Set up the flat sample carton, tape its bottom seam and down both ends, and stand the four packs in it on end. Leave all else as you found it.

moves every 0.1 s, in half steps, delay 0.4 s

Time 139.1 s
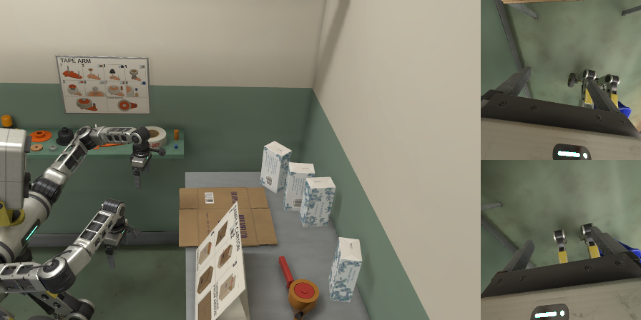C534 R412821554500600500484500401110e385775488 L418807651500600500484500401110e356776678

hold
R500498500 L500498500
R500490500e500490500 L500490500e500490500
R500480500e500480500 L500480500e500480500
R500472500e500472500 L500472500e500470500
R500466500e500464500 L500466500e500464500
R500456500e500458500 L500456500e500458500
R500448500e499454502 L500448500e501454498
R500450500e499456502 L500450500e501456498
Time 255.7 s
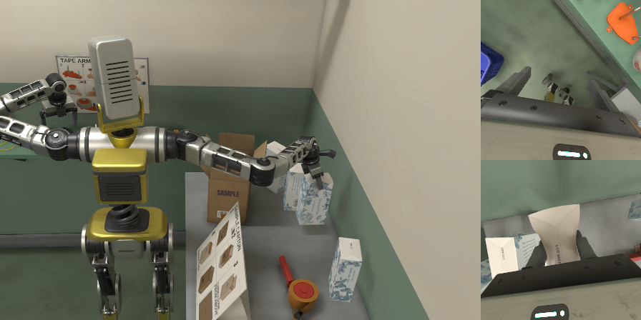C534 R602790637537593506516500401050e537737577 L334758667488598517581500558110e286724613

R495498539 B483500499
R494498541 B483500499
R495498539500498500500 B483500499
R497498538 B482500499
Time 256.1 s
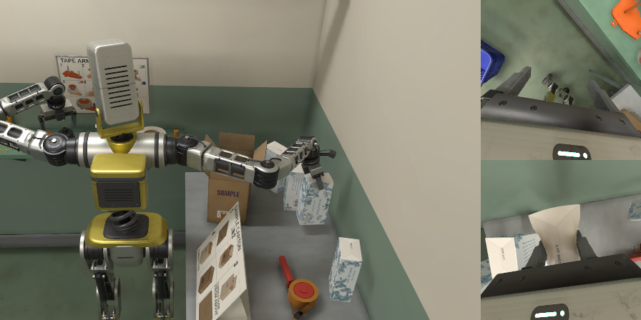C534 R602790637537593506517500401050e540736574 L335758659488598517582500558110e287724606

R497498538 B482500499
R495498536 B483500499
R495498536 B483500499
R495498536 B483500498
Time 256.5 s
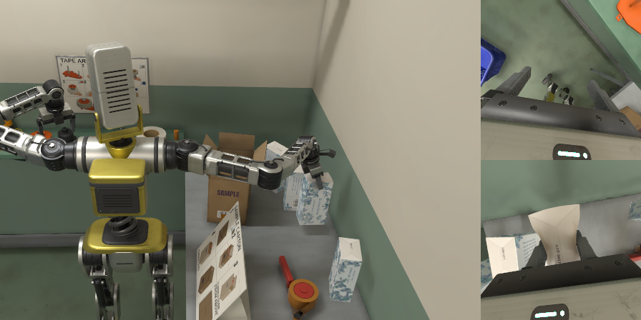C534 R602790637537593506517500401050e542736573 L336758652488598517582500558110e288724599

R496498535 B484500498
R496498535 B484500499
R494498538500498500500 B484500499
R495498536 L498500499 B484500499
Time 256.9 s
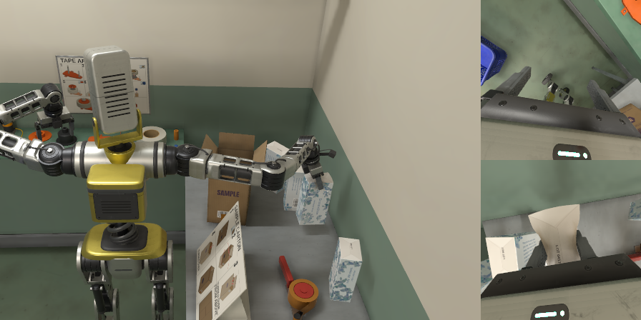C534 R602790637537593506517500401050e544735572 L337758645488598517582500557110e289724592

R497498533 L498500499 B485500499
R497498533 B485500499
R496498532 B486500499
R494498531 B486500499
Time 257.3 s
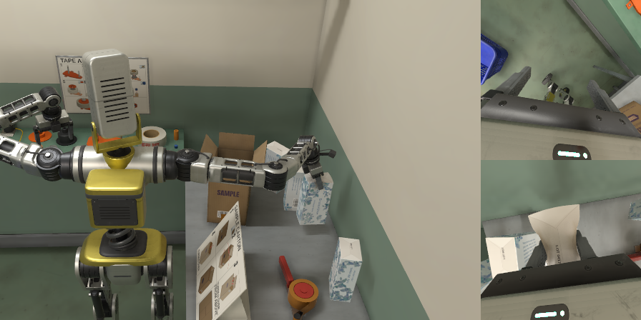C534 R602790637537593506517500401050e546735571 L338758638488598517582500557110e289724585

R495498529 B486500499
R495498529 B486500499
R497498528 B487500499
R497498528501498498500 B488500499
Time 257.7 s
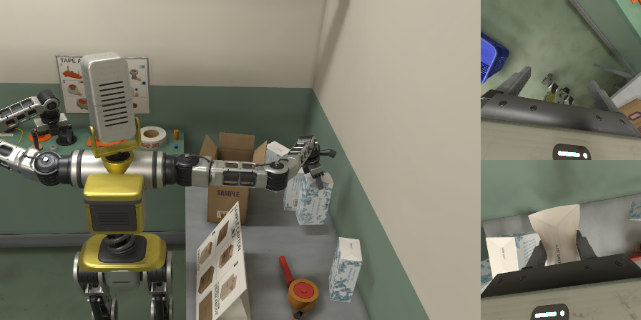C534 R602790637537593506517500401050e547735571 L338758632488598517582500557110e290724579

R498498526 B489500499
R498498526 B489500500
R496498525 B489500500
R496498522 B490500499
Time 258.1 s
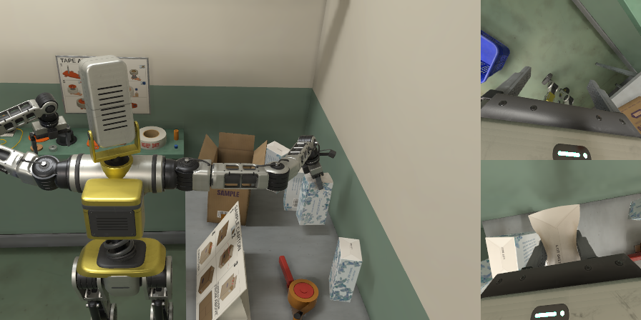C534 R602790637537593506517500401050e547735570 L339758626488598517583500556110e290724574

R498498516 B491500499
R497498518 B491500499
R497498520 B492500500
R498498519 B493500500
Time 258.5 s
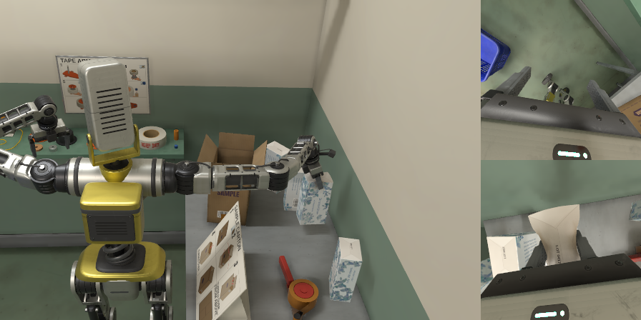C534 R601790638537593507517500402050e547735570 L339758622488598517583500556110e291724570

R498498516 B493500500
R499498512 B494500499
R498498509 B495500499
R498500509 B495500499
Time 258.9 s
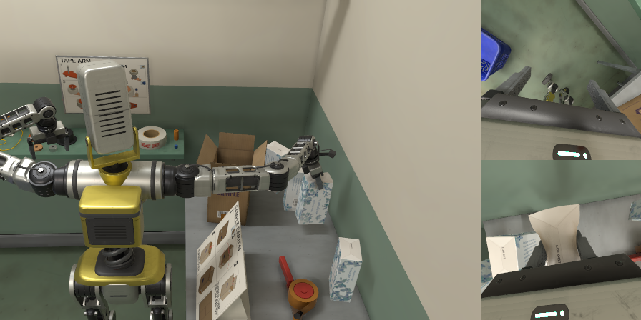C534 R601790638537593507517500401050e546735571 L340758618488598517583500556110e291724566

R499500512 B496500500
R498498509 B497500500
R498498506 B497500500
R499498504
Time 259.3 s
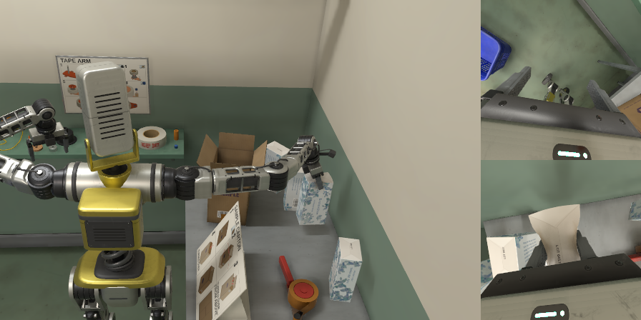C534 R602790637537593507517500401050e546735571 L340758616488598517583500556110e291724564

L500500497 B499500500
hold
hold
hold
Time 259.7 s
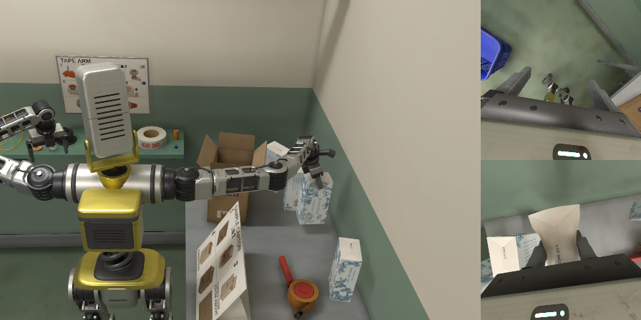C534 R601791638537593507517500401050e546735571 L340758615488598517583500556110e291724563

hold
hold
hold
hold
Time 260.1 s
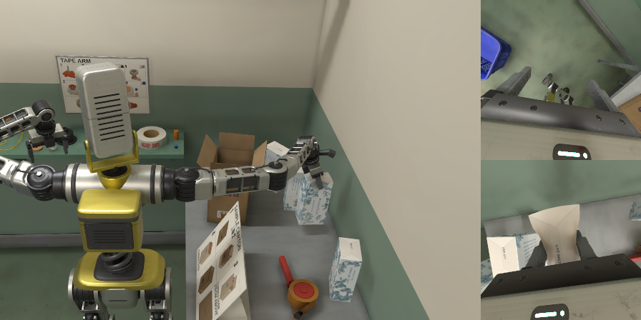C534 R602790638537593507517500401050e546735571 L340758614488598517583500556110e291724563

hold
hold
hold
hold
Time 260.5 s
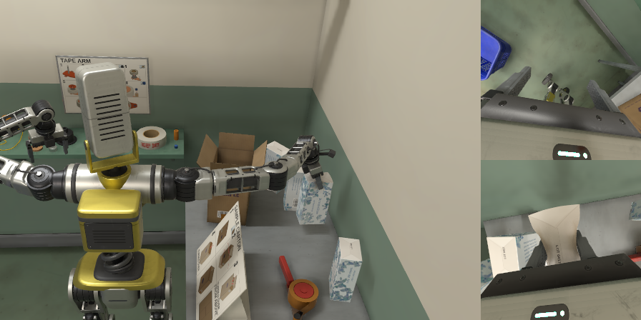C534 R602790638537593507517500401050e546735571 L340758614488598517583500556110e291724563

hold
hold
hold
hold
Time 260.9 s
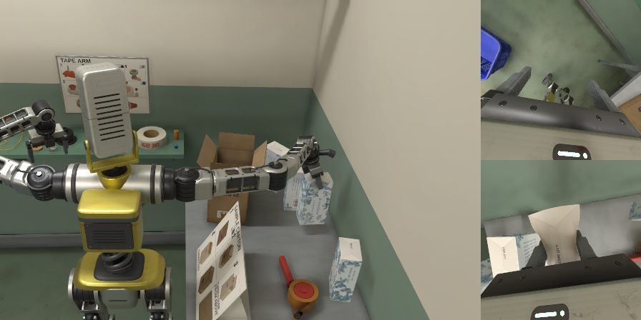C534 R602790638537593507517500401050e546735571 L340758614488598517583500556110e291724563

hold
hold
hold
hold
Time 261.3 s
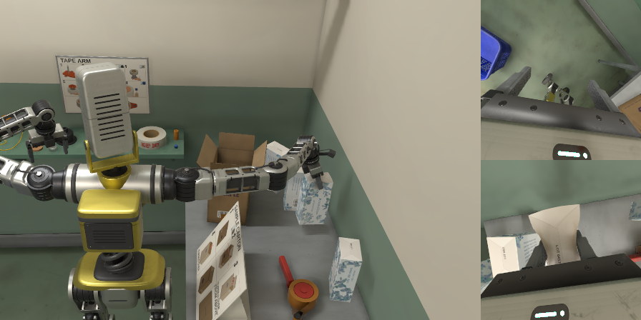C534 R602790638537593507517500401050e546735571 L340758614488598517583500556110e291724563

hold
hold
hold
hold
hold
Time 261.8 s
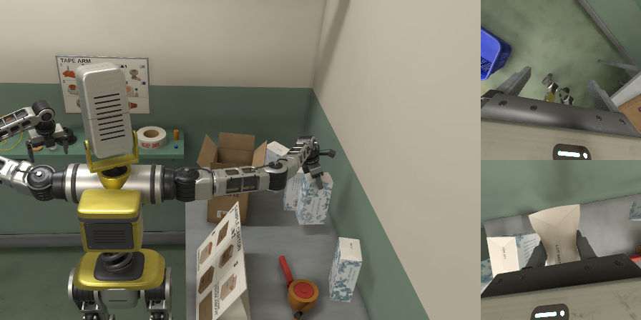C534 R602790638537593507517500401050e546735571 L340758614488598517583500556110e291724563

R493478502498496499500
R484454505497490498500
R470422513494480495500
R461398515489474494500
R451382521489470494500
R445378526489466494500
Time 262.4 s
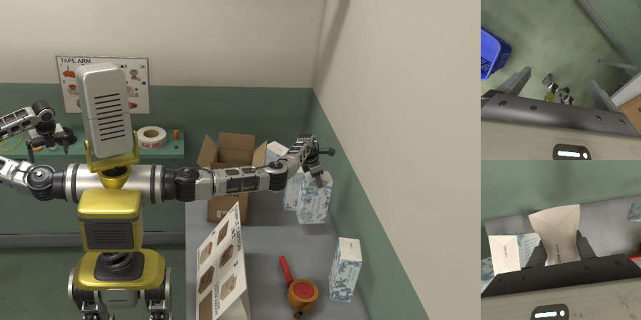C534 R600786638538592507520499402050e546734570 L340758614488598517583500556110e291724563

R441378531490464497500
R438380536490464497500
R433386539492462497500e482458544
R426392542494460498500
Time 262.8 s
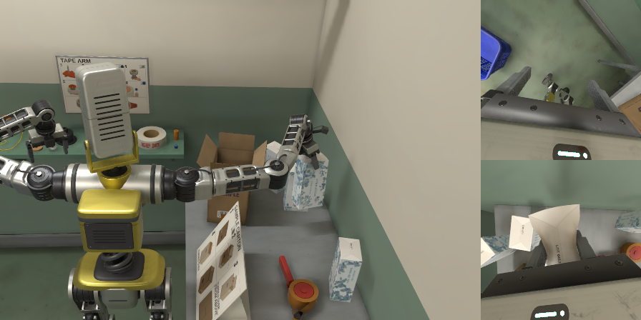C534 R590762643540591509541491409050e546731572 L340758614488598517583500556110e291724563

R418398546494460501500
R410406552494458501500
R399418557498454503500
R392432556501454506500
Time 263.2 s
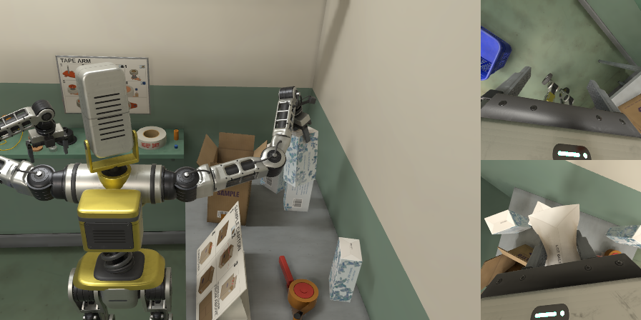C534 R576737651538591515565485426050e542723581 L340758614488598517583500556110e291723563

R384450557504454508500
R378468558504456511500
R378486558506458512500e469486531
R386498551506462512500e475494526
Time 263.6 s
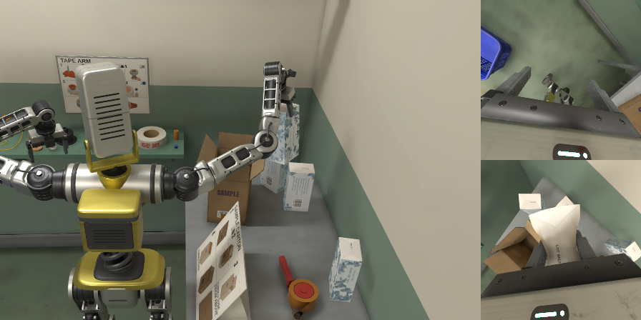C534 R554720662529592525586486452050e533714592 L340758614488598517583500556110e291724563

R411504535504472511500e483502520
R441506521503482510500
R473504509502492507500
R492500504
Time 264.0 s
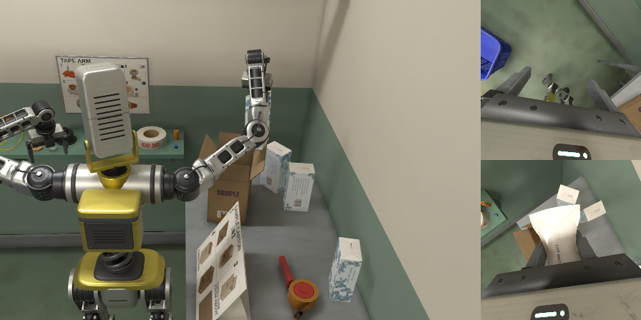C534 R528716674512593535598495481050e526711599 L340758614488598517583500556110e291724563

hold
hold
R501498498
hold
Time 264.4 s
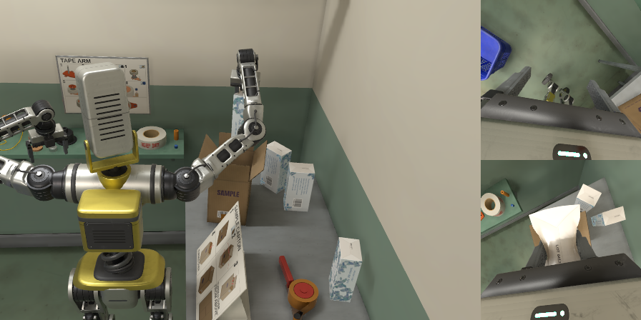C534 R520717677504593537599500489050e525711601 L340758614488598517583500556110e291724563

hold
hold
hold
hold
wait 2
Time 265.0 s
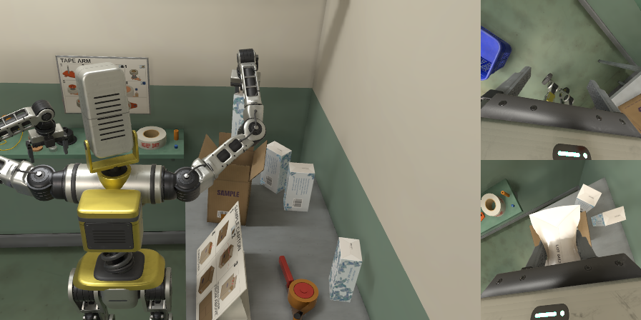C534 R520717677504593537599500489050e525711601 L340758614488598517583500556110e291724563

hold
hold
hold
hold
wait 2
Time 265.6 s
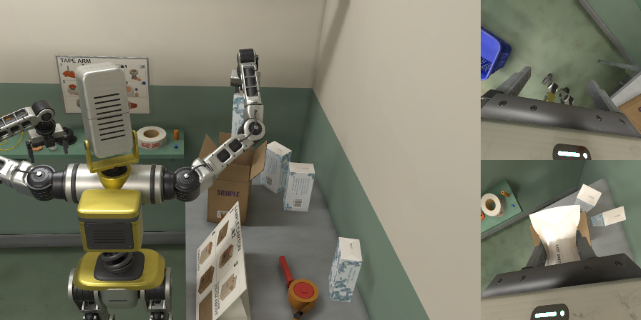C534 R520717677504593537599500489050e525711601 L340758614488598517583500556110e291724563

hold
hold
hold
hold
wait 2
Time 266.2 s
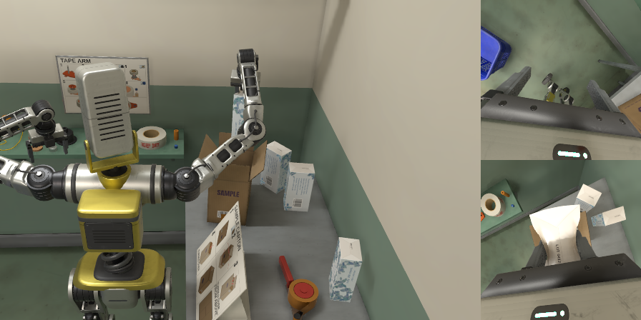C534 R520717677504593537599500489050e525711601 L340758614488598517583500556110e291724563

hold
hold
hold
hold
hold
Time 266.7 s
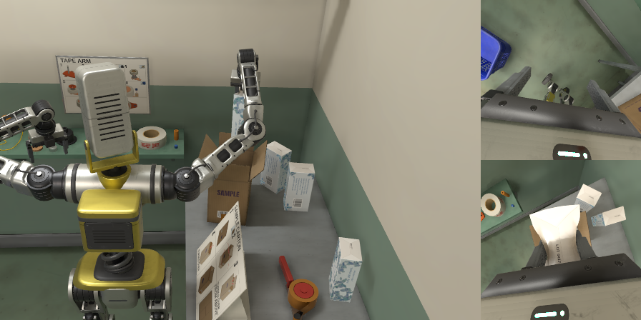C534 R520717677505593537599500489050e525711601 L340758614488598517583500556110e291724563

R505504504506498499500
R511510508510498497500
R516512509510500497500
R513514510507500500500
R508534506504500501500
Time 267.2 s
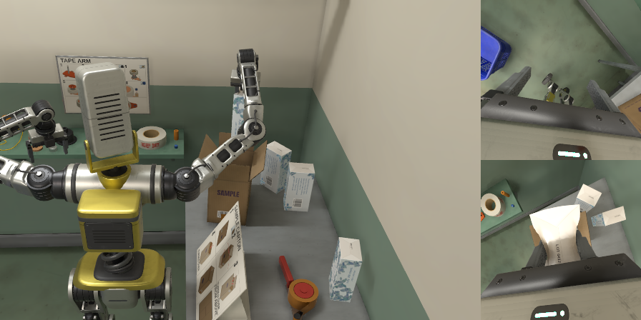C534 R520717677505592538599500489050e526712601 L340758614488598517583500556110e291724563

R504558505
R504572508
R504572511
R502544507
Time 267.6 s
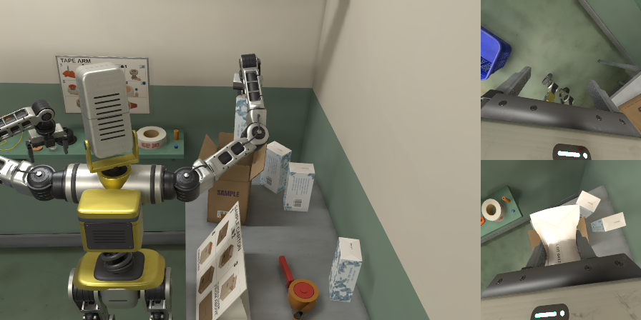C534 R523722679505590543599499489050e529716599 L340758614488598517583500556110e291724563

hold
R498498499
hold
hold
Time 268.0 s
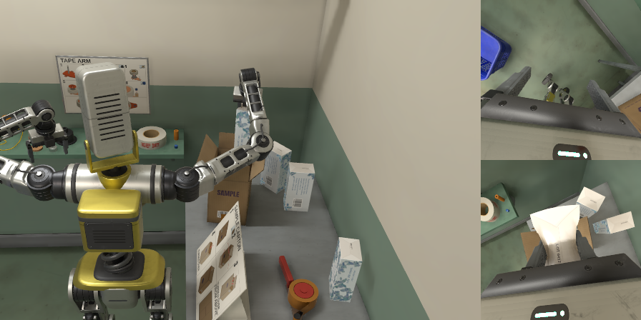C534 R524736681505590543599499489050e533723596 L340758614488598517583500556110e291724563

hold
hold
hold
hold
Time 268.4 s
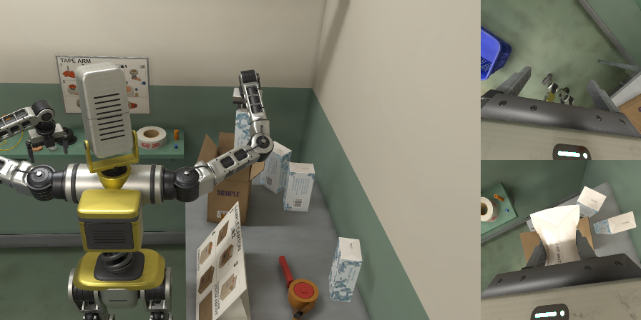C534 R524736681505590543599500489050e533723596 L340758614488598517583500556110e291724563

hold
R500522503503500500500
R502544504506500499500
R505552504506500499500
R503548502e513514482
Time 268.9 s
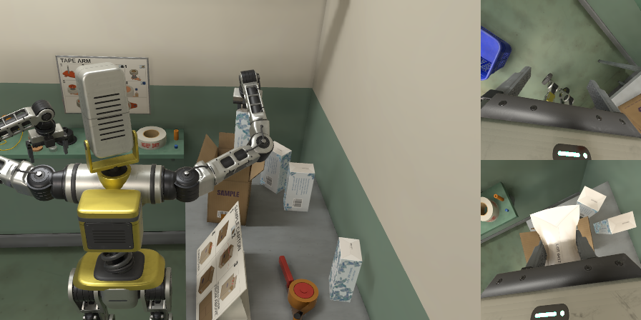C534 R524736681505590543599500489050e533723596 L340758614488598517583500556110e291724563

R499554502e511514486
R498564499e512518484
R498582499
R498596499
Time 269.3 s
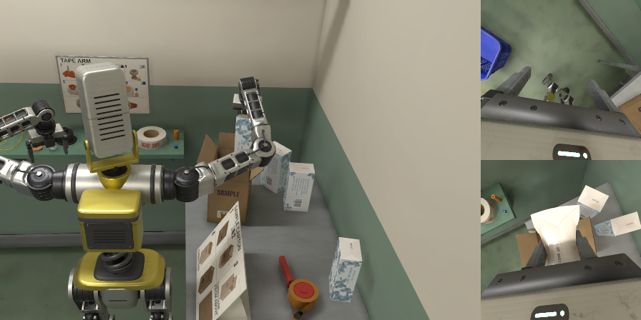C534 R524745682506589546599499489050e536728593 L340758614488598517583500556110e291724563

R498602499
R498604499
R498604499
R500600500
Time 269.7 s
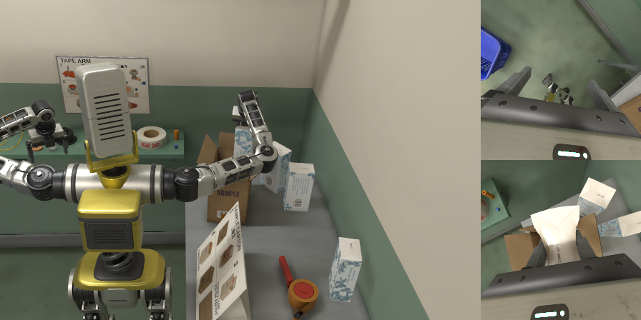C534 R524761682506589546599499489050e538733589 L340758614488598517583500556110e291724563

R500590500
R498576499
R498554499e499506502
R498534499
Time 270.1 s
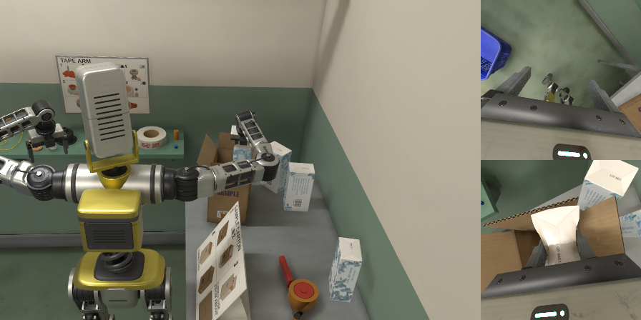C534 R524784682506589546599499489050e539739587 L340758614488598517583500556110e291724563

R500516500
R500512500500500500523
R498506499
R496500499
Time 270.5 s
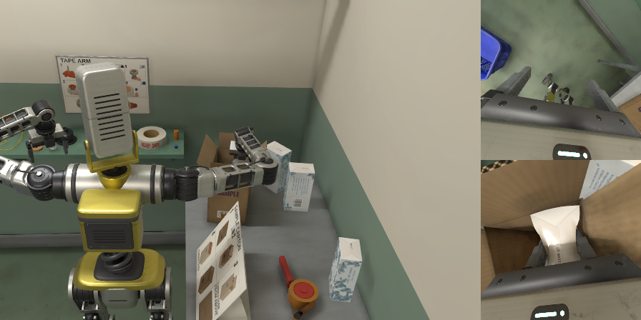C534 R524799682506588546599499489050e539741588 L340758614488598517583500556110e291724563

R498498499
R497496500
hold
hold
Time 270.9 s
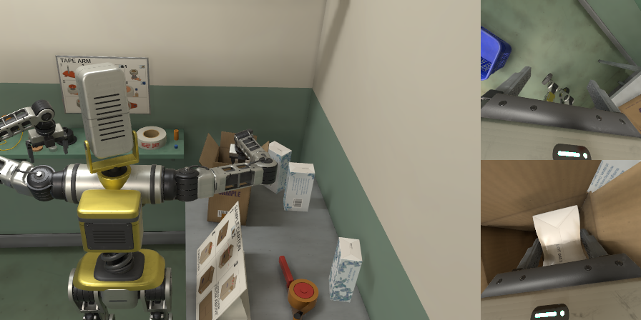C534 R523801682505588546599499489073e539742588 L340758614488598517583500556110e291724563

R500500500
hold
hold
R500492500
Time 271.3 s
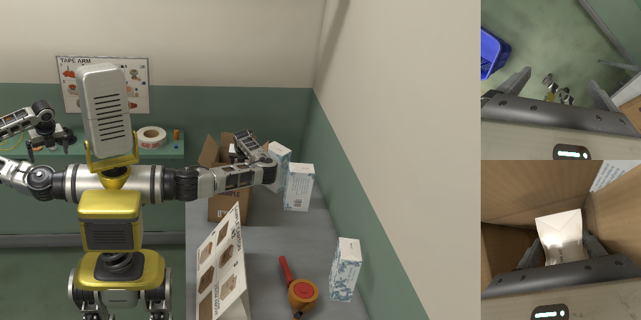C534 R523801682506588546599499489073e539742588 L340758614488598517583500556110e291724563

R500480500
R497458500
R496436499
R491412498
R493398492
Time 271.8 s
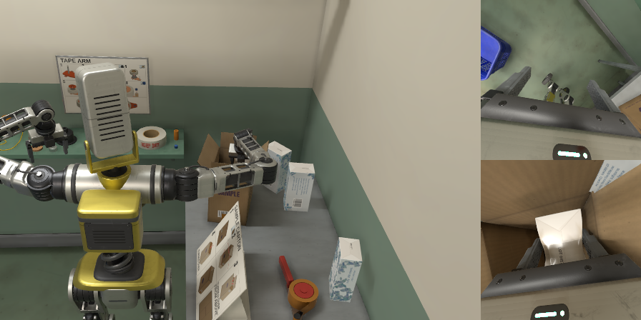C534 R523799682506588546599499489073e539741588 L340758614488598517583500556110e291724563

R508402473498500499500
R525416451497500498527
R549434429494500498500
R568448411494500498500
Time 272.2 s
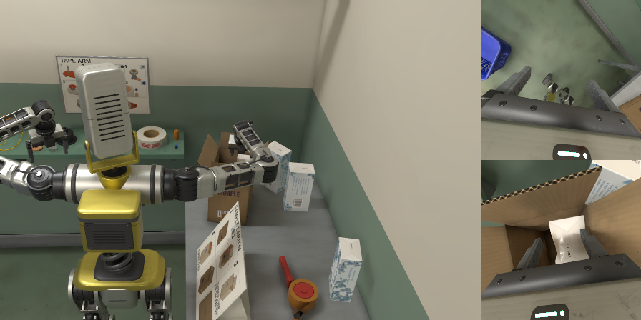C534 R522784682505588546599499489073e539737587 L340758614488598517583500556110e291724563

R575458401495500496500
R577464398495500496500
R579470396492500497500
R581476396492500497500
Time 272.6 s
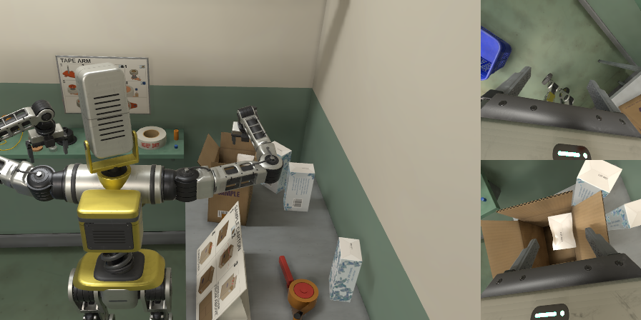C534 R529767670507590544599498489100e545734575 L340758614488598517583500556110e291724563

R581484396494498495500
R580488395494500495500e497508415
R581494393492500497500e493510420
R583500394494500498500e488508423
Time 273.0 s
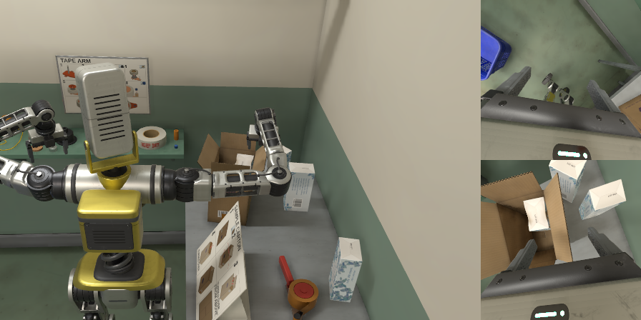C534 R546759648509591541599495489100e548733555 L340758614488598517583500556110e291724563

R581508396495500496500e482508428
R580514395494500495500e481510433
R579518396494500495500e481506443
R579524396492500497500e478506446
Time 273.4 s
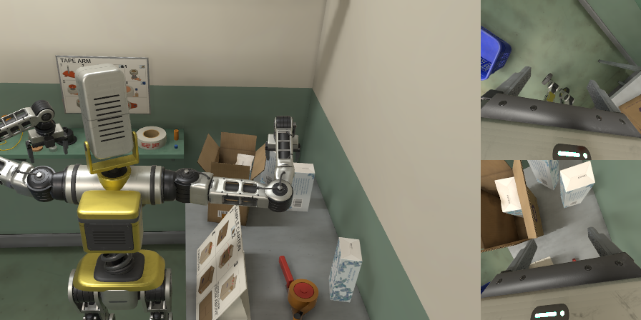C534 R564757625512592537599491491100e547734537 L340758614488598517583500556110e291724563

R579532396494500495500e481506455
R579536399494502495500e480506460
R578540401494502495500e485508471
R575546401495500496500
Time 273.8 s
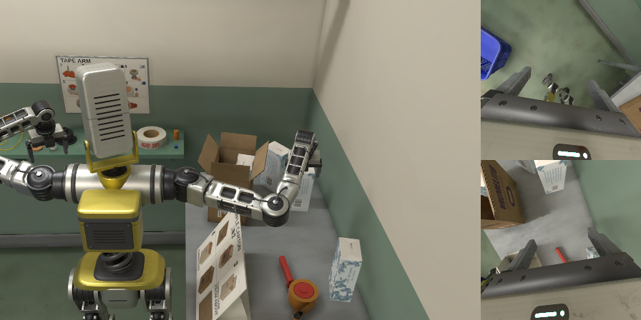C534 R582760602514593533599488491100e542736523 L340758614488598517583500556110e291724563

R575552401495500496500
R573554404494500495500
R568556411494500495500
R563554420495500496500
